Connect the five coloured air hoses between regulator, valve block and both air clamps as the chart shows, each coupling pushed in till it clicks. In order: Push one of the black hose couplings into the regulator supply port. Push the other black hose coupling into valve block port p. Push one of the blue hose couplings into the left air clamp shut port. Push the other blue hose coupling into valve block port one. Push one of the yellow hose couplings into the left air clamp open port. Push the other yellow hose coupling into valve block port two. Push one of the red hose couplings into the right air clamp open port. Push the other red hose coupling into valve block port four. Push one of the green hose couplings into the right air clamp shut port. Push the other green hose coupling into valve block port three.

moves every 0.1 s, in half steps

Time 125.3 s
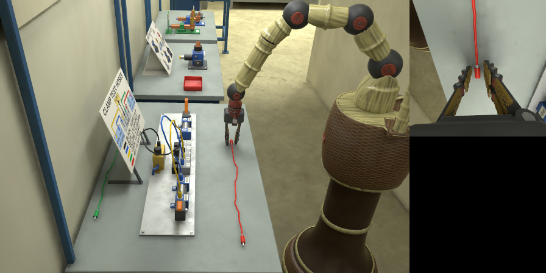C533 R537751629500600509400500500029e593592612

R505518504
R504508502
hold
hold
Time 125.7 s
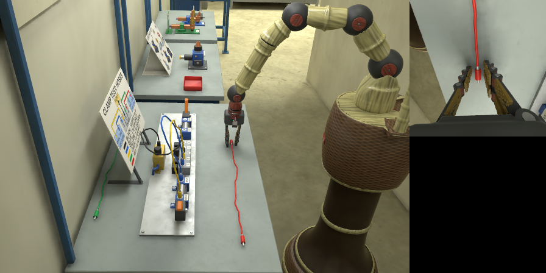C533 R538753630499600509400499500029e592594613

hold
hold
R503498501500500500471
hold
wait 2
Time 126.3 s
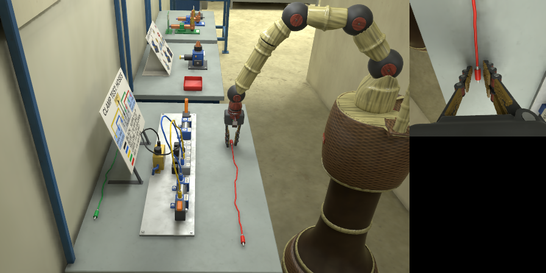C533 R537753630499600509400499500024e592594613

hold
hold
hold
hold
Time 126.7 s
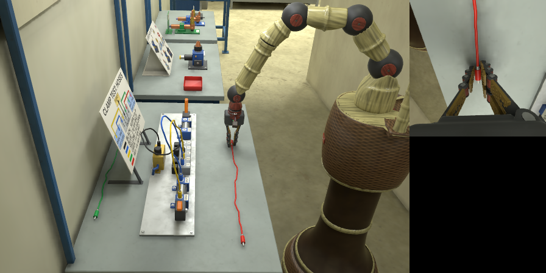C533 R538753629499600509400499500014e592594613

hold
hold
R502474499
R502448499499502503500
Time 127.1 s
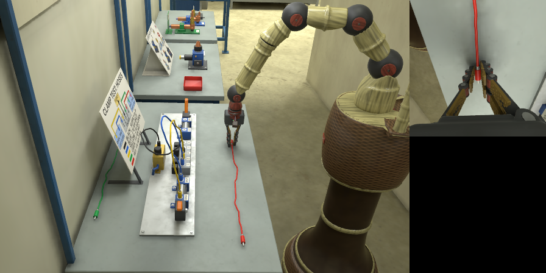C533 R538752629499600509400499500014e592593612

R497424499494510506500
R495418503486518511500
R486428511476528518500
R480446520469536522500
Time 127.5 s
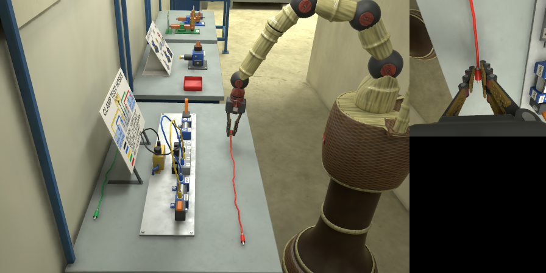C533 R536736630491600501401491513014e600581615

R476458522466538524500
R475462523463538524500
R476462525460540523500
R474462526460540523500
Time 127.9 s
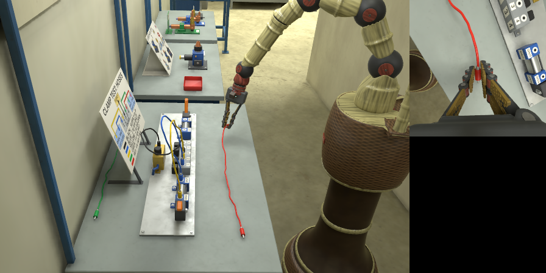C533 R531729634473594481411483543014e607578625

R469464529461540525500
R464468533463542524500
R458470539466544524500
R456474542469546527500
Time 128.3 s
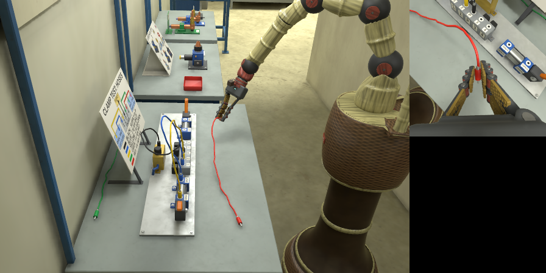C533 R523722641451581469431485571014e614582632

R452478547474546531500
R448482549478546533500
R444486554479548535500
R441490556483548537500
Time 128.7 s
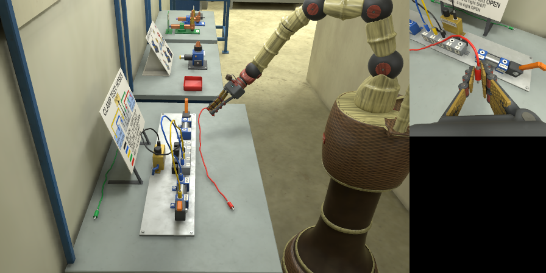C533 R512719651426563477461488591014e617591635

R439496558485544540500
R438498556485542543500
R437502554484536546500
R436508548486532545500e452602514
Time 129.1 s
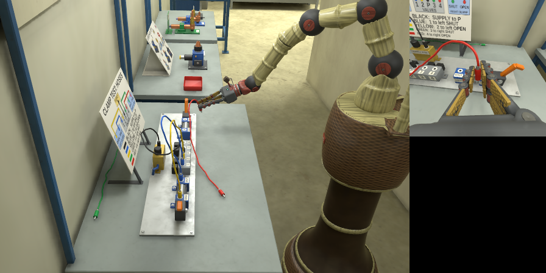C533 R500719662409540493488492599014e616609636

R437518535490522540500
R441528523493514533500
R450530511496508527500
R461526501498504520500
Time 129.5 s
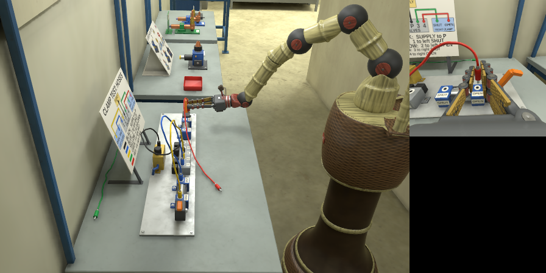C533 R485725669401513503503499600014e607629638

R477514498500502512500
hold
hold
hold
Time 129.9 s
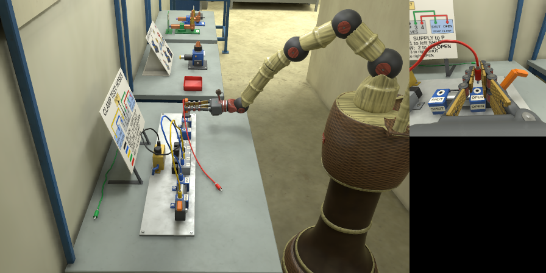C533 R482727669400508504504499600014e605636637

hold
hold
R499500498
R500500496
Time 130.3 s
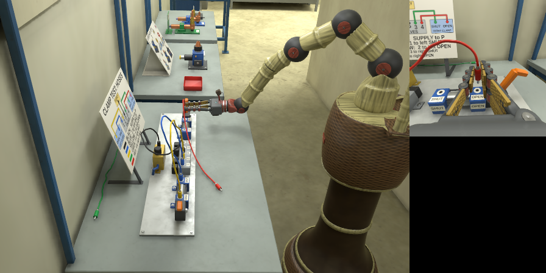C533 R482727669400508504504499600014e605636637

hold
hold
hold
hold
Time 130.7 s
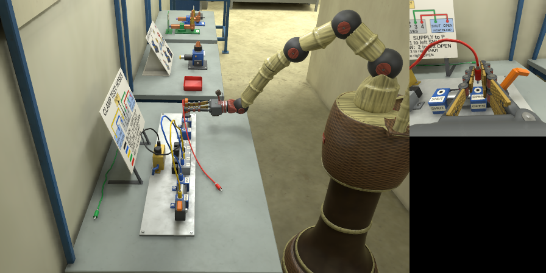C533 R482728669400508504504499600014e605636637

R505510497
R507522496
R507524496
R503516498
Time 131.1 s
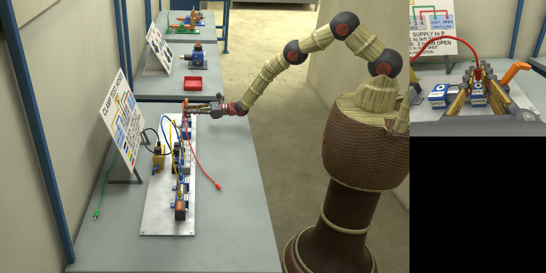C533 R482732668400508504504499600014e604640637

R503512498
R503512498
R503506498
hold
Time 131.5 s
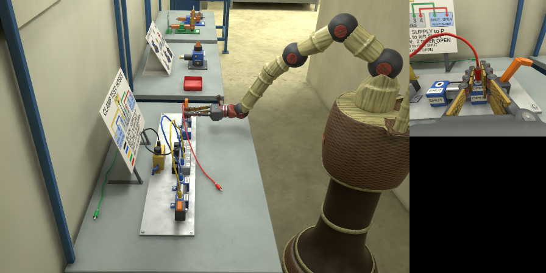C533 R482734668400507504504499600014e604643637

hold
R503506498501500497500
R505512497
R506516498
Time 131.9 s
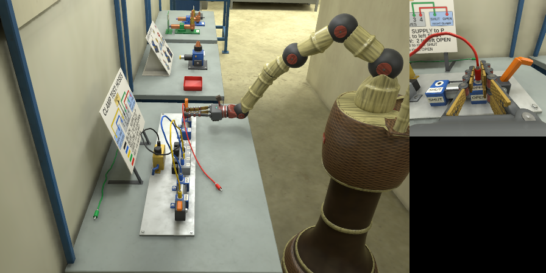C533 R482735668400508504504499600014e604643637

R506520498500500496500
R508520497
R508524497
hold
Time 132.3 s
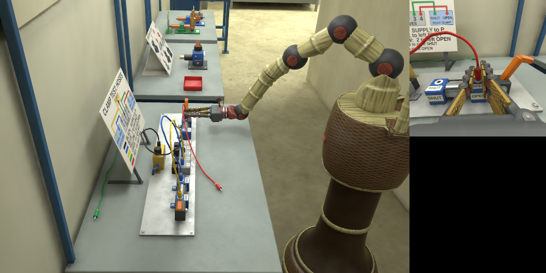C533 R482736668400507503503498600014e604645638

hold
hold
R508508497
R506500498
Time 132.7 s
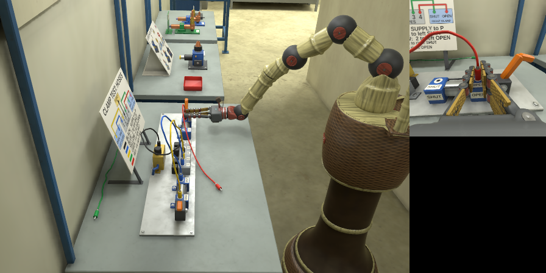C533 R482737668400508504503498600014e604645638

R506494498499500498500
R503488498
R503486498
hold
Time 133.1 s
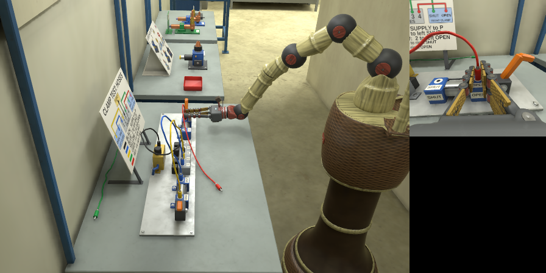C533 R482737668400509504504499600014e604643637

hold
hold
R504486500501500502510
hold
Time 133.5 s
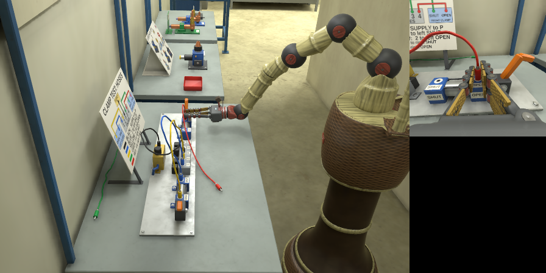C533 R482737668400509504504499600014e604643637

hold
hold
hold
hold
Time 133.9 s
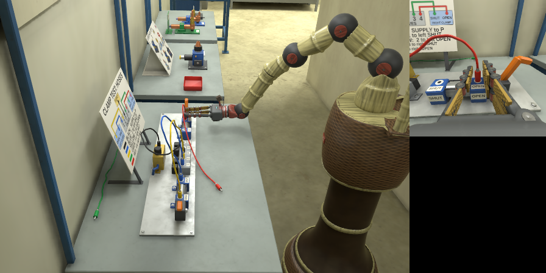C533 R483735668400508504504498600024e604643638

hold
hold
hold
hold
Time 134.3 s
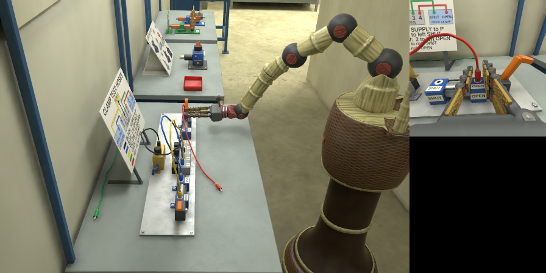C533 R482736668400508504503498600024e604643638

hold
hold
R503496498
R503494498
hold
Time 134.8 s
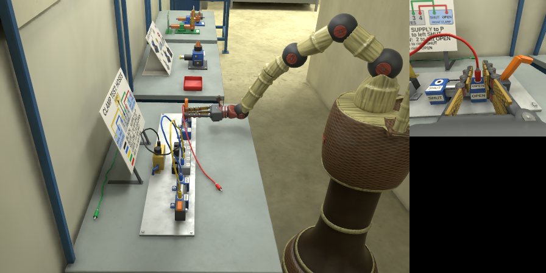C533 R483735668400508504504498600024e604643637

hold
hold
R526492496499500498500
R549484495498500494500
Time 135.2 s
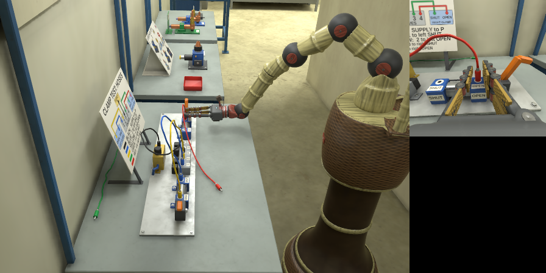C533 R483735668400508504503499600024e605641638

R565472494504500481500
R566462491507498467500
R564460481516492459506
R556470465535482459500
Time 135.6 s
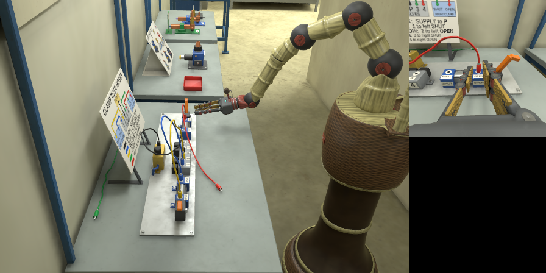C533 R498729666404529503501492600024e611619637

R544478450552472462500
R536484444560464467500
R529486441560460471500
R526488441560456476500
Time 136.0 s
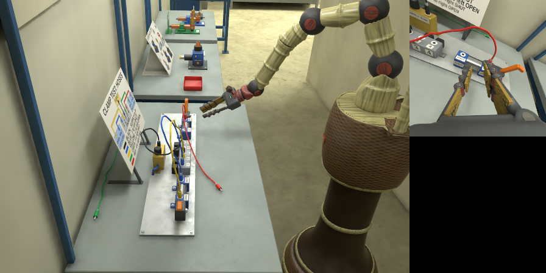C533 R506726656414551499474457586030e616602630

R526488441558452480500
R525488442556450481500
R522490441555448482500
R518490439552446486500
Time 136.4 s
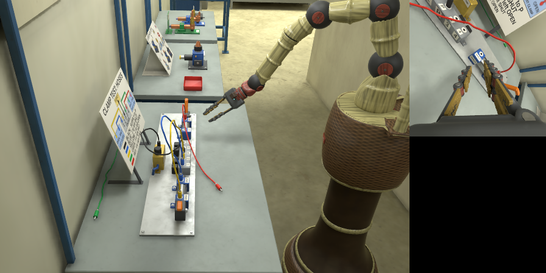C533 R511724643423564495442434547030e619594623

R516492440552444488500
R516494440551442491500
R513492439548440493500
R512492438546440494500
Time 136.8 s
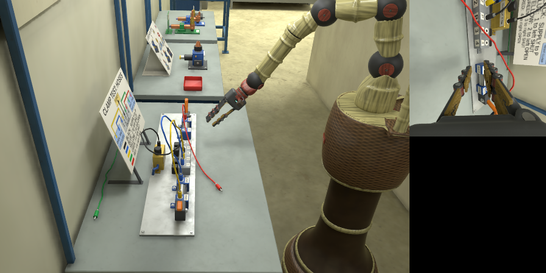C533 R513723630431572490428431493030e621590616

R512494438546438497500
R510496437543438501500
R508496438542438502500
R505496437541438505500
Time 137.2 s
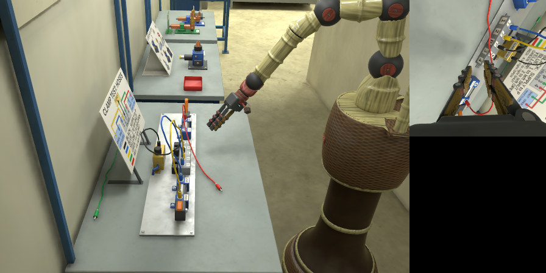C533 R515723617437577485443442441030e622588611

R505496437542436506500
R505498437540436507500
R502496437540436507500
R504500436540438507500
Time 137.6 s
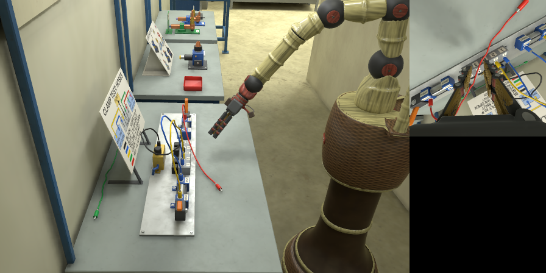C533 R515723605441579482477462411030e623589605

R502500437539438506500
R505502437538436504500
R504504438537434502500
R504506438536434501500
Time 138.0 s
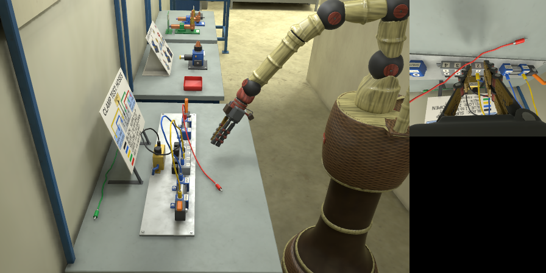C533 R515724589449583479529494404030e620588599

R504506438538434500500
R505508437536434496500
R504508436533434493500
R504510438532434491500
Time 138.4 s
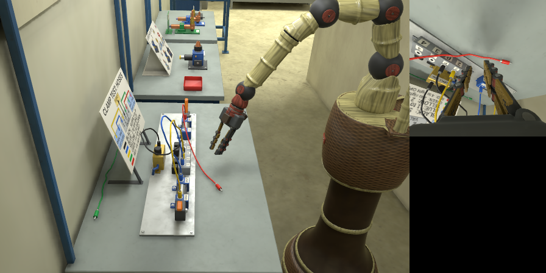C533 R515727575461590480571515431030e610584592

R504512438530432488500
R506514439528430484500
R506516442525430484500
R505520445521430484500
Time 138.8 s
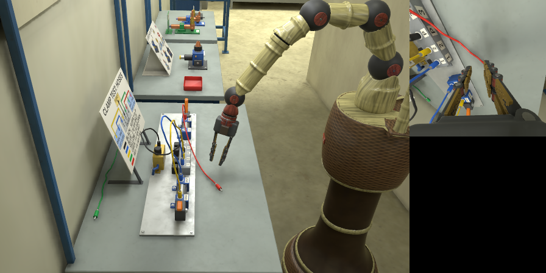C533 R515731562480597485596517478030e600586582

R504524447518430484500
R505532452514428484500
R506542461509434485500
R506550480506446487500
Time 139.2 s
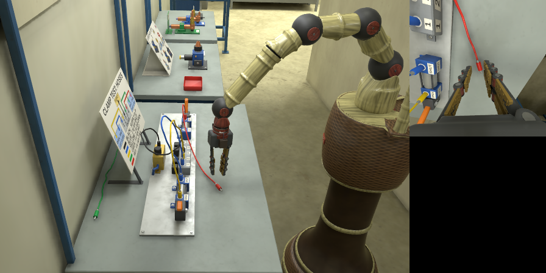C533 R516737552497600491597506525030e592597574

R506542494502462492500
R506520501
R504500502498496501500
hold
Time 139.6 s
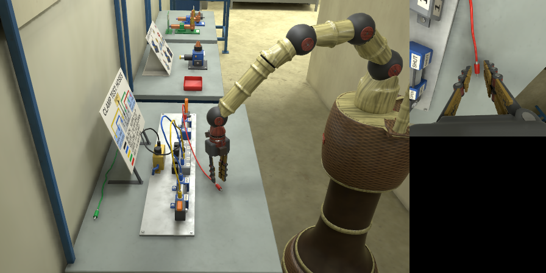C533 R516745550504600493589500546030e590604573

hold
hold
hold
R501498502
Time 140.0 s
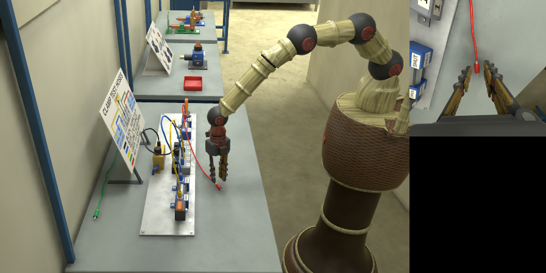C533 R516745550504600493589500546030e589604573

R502498503
hold
hold
hold
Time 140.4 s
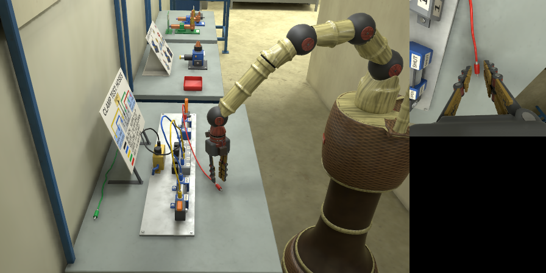C533 R516745551504600493589500546030e589604573

R502510499
R501522497498502501500
R502528496
R501524497
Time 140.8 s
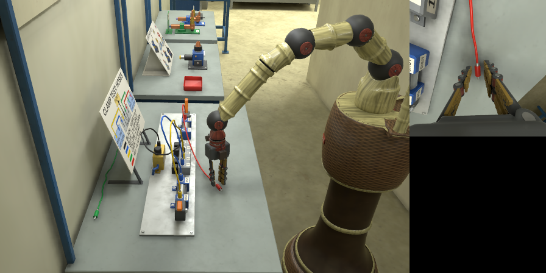C533 R516750550504600492589500545030e588607572

R503520498501500502500
R504516500
R506508501
hold
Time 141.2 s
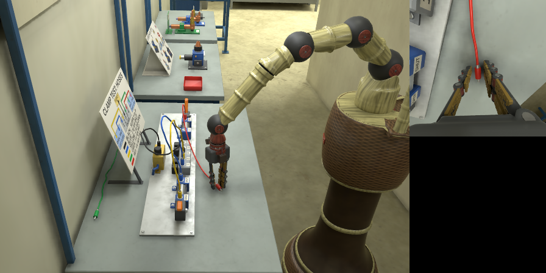C533 R516753549503600493589501545030e588610572

hold
R503500501498500501470
hold
hold
hold
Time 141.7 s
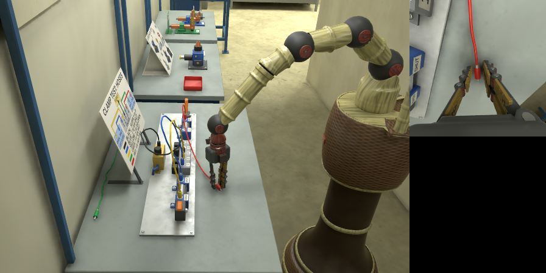C533 R516753549503600493589501545023e588610572

R500500500
hold
hold
hold
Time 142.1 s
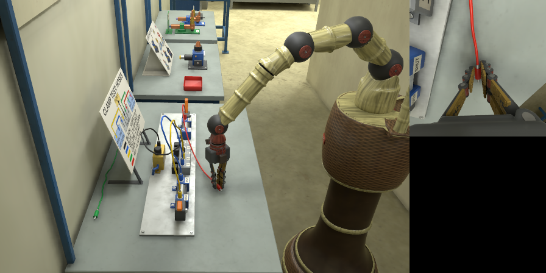C533 R516753549503600492589501545014e588610572

hold
hold
R502498503500500500500
hold
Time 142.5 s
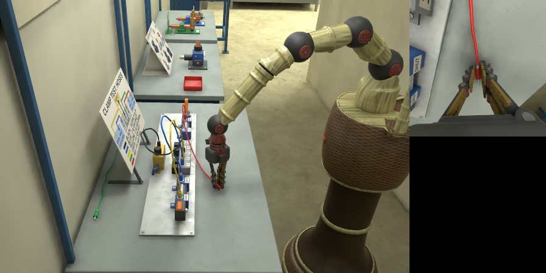C533 R516753549503600492589501545014e588610572

hold
R502476503
R500450507501500502500
R497420514507496507500
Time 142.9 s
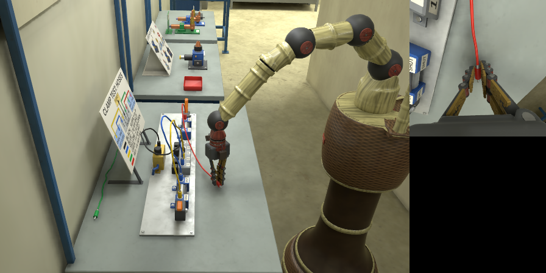C533 R515747550502600493589502545014e589607572

R498410523516492514500
R495418529531488523500
R493434533543484530500
R491446534546482532500
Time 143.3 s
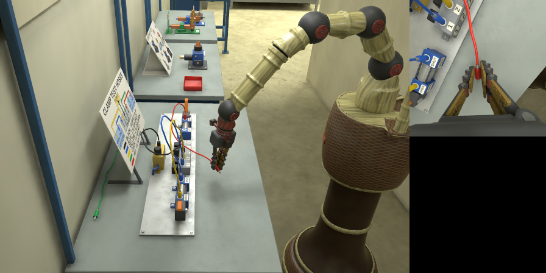C533 R514732556484598515583506555014e597592569

R489450538548482531500
R489452545550480530500
R488452555550480527500
R492458574548480517500
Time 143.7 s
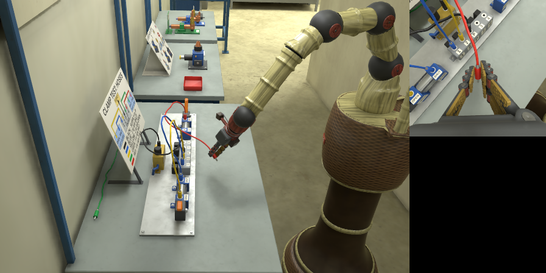C533 R511722566462582542574499567014e605589564

R493466592544478505500
R486480604534476505500
R478492607524474511500
R471498596518474524500
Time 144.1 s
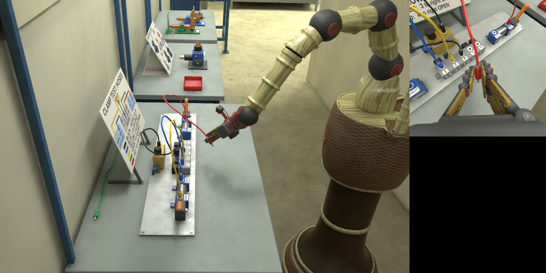C533 R507720588450570551562487578014e607590570

R464498582516472537500
R458498567516472547500
R455500560514474552500
R451504557514476552500
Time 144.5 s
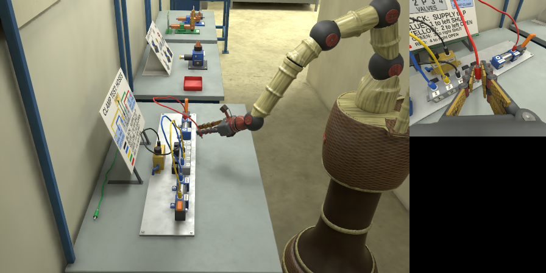C533 R498720602422543546549496587014e612602580

R449512554516478551500
R446520546514484544500
R449530535511490536500
R453530527510494527500
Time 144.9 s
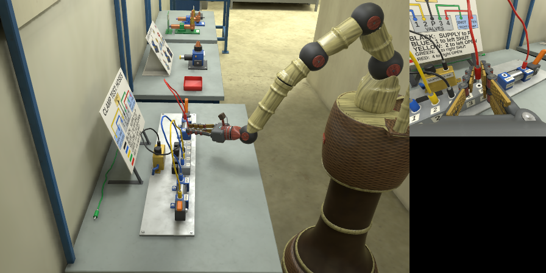C533 R486725611410515541541500591014e608625587

R464530521507496519500
R480514513505498511500
hold
R504496502
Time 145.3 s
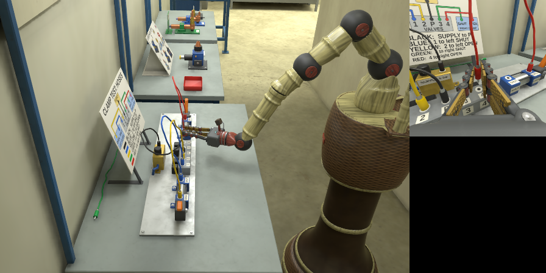C533 R482729613409508540540500591014e605636589

hold
R501498502
hold
hold
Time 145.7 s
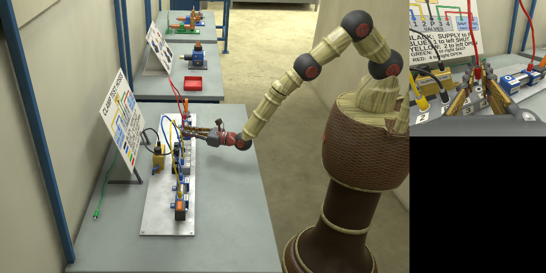C533 R482729613409508540540500591014e604637589

R504512502
R506524501
R506526501
R503518501
